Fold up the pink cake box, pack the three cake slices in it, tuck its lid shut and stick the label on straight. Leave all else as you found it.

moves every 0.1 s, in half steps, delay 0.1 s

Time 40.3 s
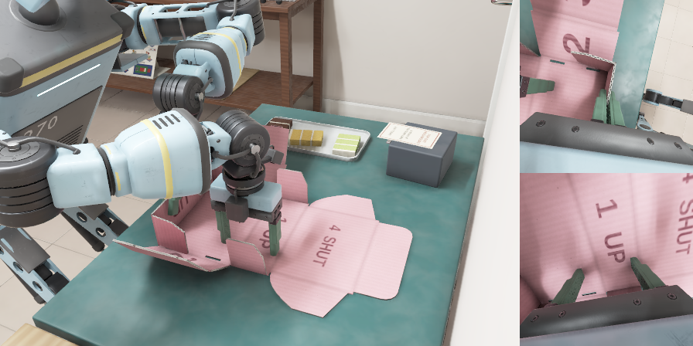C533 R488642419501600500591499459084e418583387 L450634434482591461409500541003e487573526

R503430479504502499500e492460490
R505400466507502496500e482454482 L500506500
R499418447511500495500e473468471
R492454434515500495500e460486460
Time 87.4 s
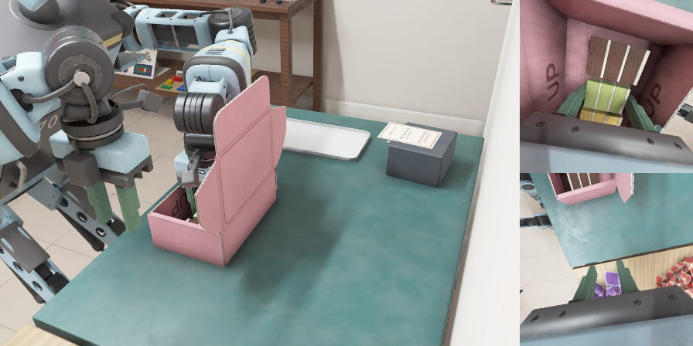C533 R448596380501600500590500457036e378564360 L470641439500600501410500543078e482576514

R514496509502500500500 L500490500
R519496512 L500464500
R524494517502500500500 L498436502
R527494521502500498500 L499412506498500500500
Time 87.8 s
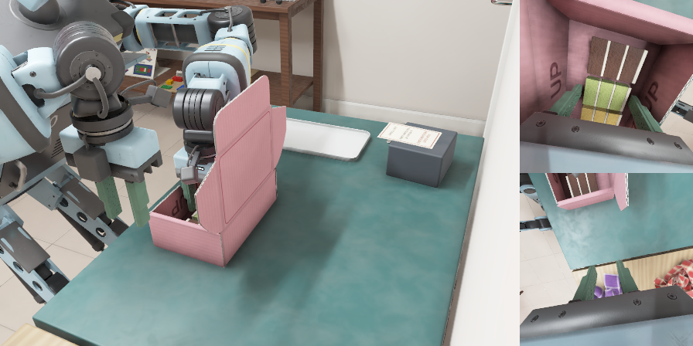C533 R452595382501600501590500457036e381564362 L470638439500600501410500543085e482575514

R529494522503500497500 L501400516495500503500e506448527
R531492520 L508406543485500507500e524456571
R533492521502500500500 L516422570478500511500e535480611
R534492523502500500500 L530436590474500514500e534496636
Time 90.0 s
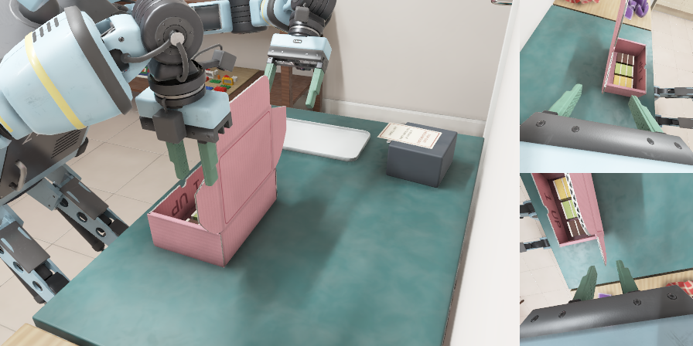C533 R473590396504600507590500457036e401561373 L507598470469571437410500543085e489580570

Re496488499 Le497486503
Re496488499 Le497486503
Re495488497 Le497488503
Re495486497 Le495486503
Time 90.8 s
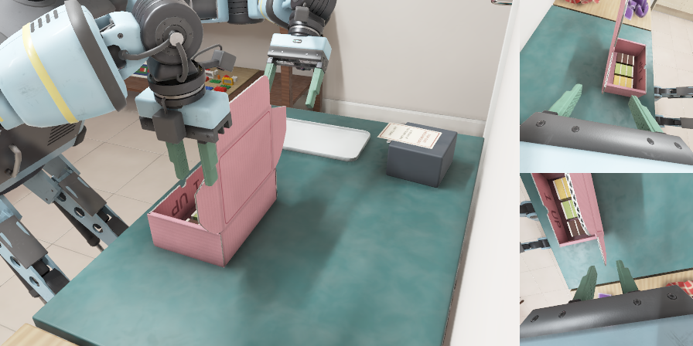C533 R473590396504600507590500457036e399555373 L507598470469571436410500543085e488574571

Re494478499 Le494478501
Re494478499 Le494476499
R498502500e494478499 Le494476499
Re494476501 Le494476499
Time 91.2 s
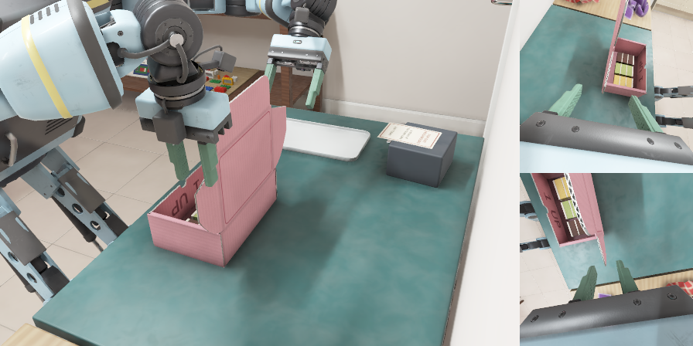C533 R473591396504600507590500457036e398550373 L507599470469571437410500544085e486569571

Re496478501 Le493478497
Re497478503 Le493476497
Re497478505 L502500500e493474495
Re495476505 Le491474496
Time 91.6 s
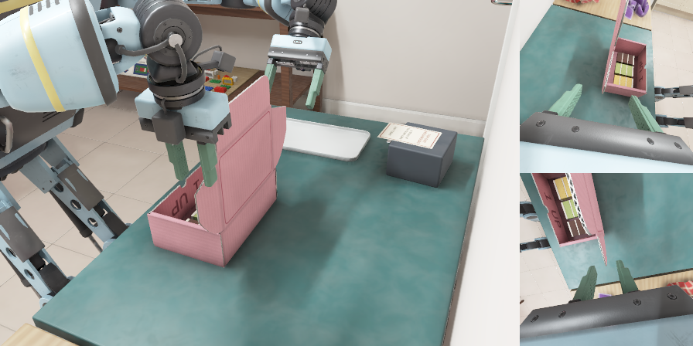C533 R473590396504600507590500457036e397545373 L507599470469571437410500544085e485564571

Re495472507 L500500502e491472496
R500500500e497478507 L500500502e491478496
R500498500e497484505 L500498500e493484495
Re497488505 Le495488497
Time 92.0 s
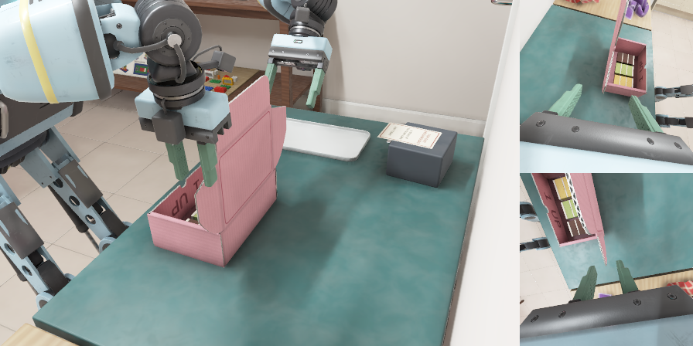C533 R473590396504600507590500457036e396539375 L507599470469571436410500543085e483558570

R500496500
Re498492500 L500496500e498492498
hold
hold
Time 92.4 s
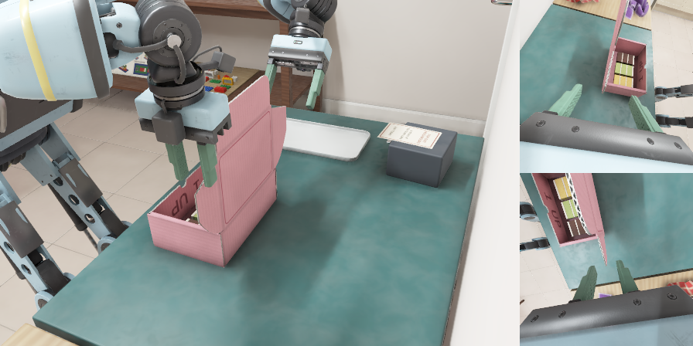C533 R473591396503600507590500457036e396538375 L507599470469571437410499544085e482556569

hold
hold
hold
R500518500502502500500 L496516482500502498460
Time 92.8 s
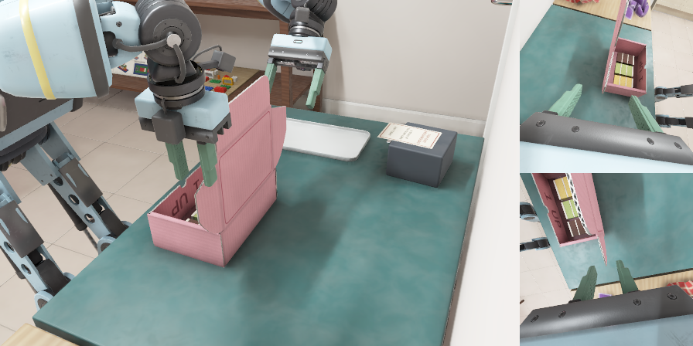C533 R473590396504600507590500457036e396537375 L507599470469571437410500543085e482556569

R502540502502504500500 L492534465500502498460
R502550502 L487542458500502500460
R503544503 L487536462500500500473
R501528504 L491522479500500500500
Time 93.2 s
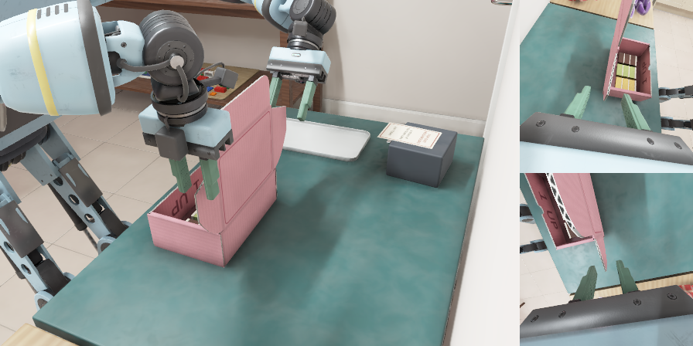C533 R473597397504600508589500455036e396541375 L505604464469571437411500545049e482559564

L497506495
hold
hold
R493500504500520498464 L494500501500482498464
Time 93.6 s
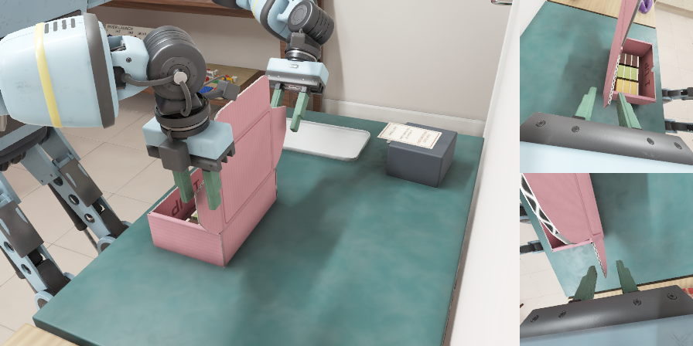C533 R473601397504600508589500455036e396543376 L504607461469571437411500545036e482561561

R486500509500538498500 L486502503500462498500e497486552
R485498514500542498500 L483500506498456498500e498472554
R485500514500542498500 L485498505498458498500
R486502511500542498500 L486500503498458498500
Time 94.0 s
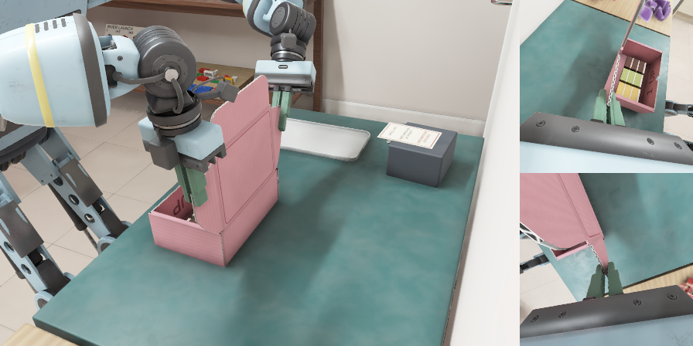C533 R471601399507600507577499437003e394543374 L502608462484571431403501524003e481558570

R486502511500542500500e492492493 L484502503498458498500
R487500513500542500500 L482502502498458498500e495508522
R487502515500542500500 L484502500497460497500e490532512
R489502515500542500500 L485504497497460497500
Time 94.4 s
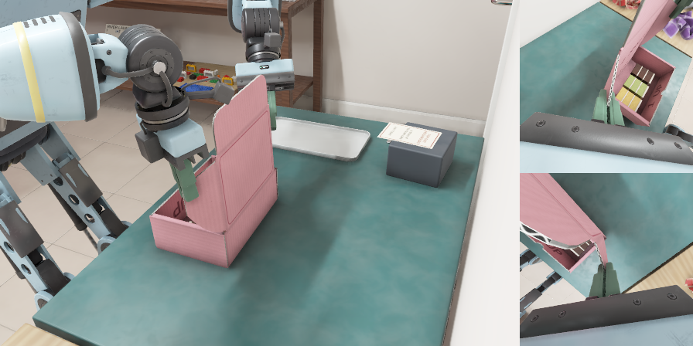C533 R469601402511599504557497418002e391542372 L498608462504570429400502497002e481555576

R489502517502542500500 L485504497497458497500
R490504521501548496500 L482506494497452495500
R489504525501558494500 L479508490494444493500
R488506529502562491500 L475510489492438490500
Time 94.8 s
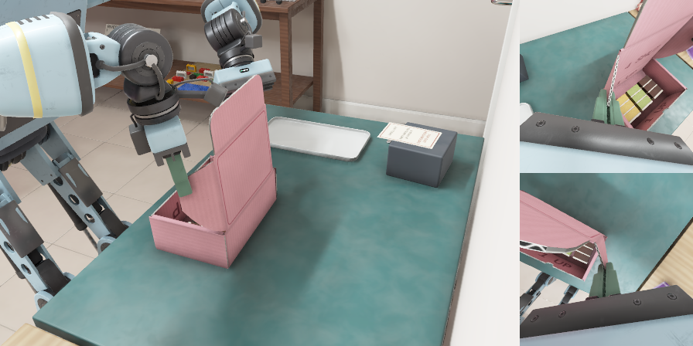C533 R466602406515599499523495403002e390542371 L494608462531567433408503460002e479564575

R489510535503566485500e498534500 L474516485487434487500
R488516538501570477500e499560504 L472520484480432482500
R483526536498560464500 L471528488474444473500
R480534531492542455500 L472536494469460464500e451576447
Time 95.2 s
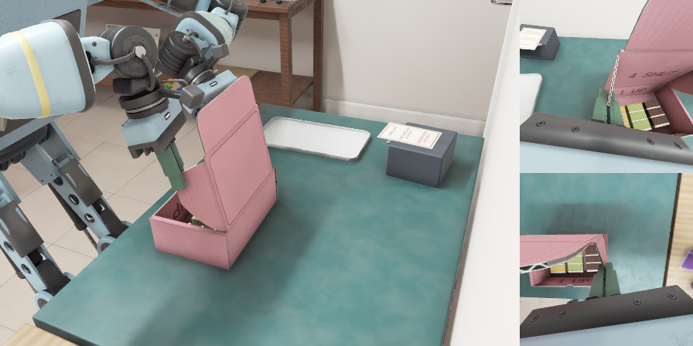C533 R464604413527596489472496404002e389549371 L489609460567555451440503420002e474582560

R477536528488526454500 L473538500471474461500e456562467
R480534519485514460500 L480538502478488464500e464546483
R487526513487504470500 L484532503487496470500e474530493
R493514508493500487500 L492522502497500486500
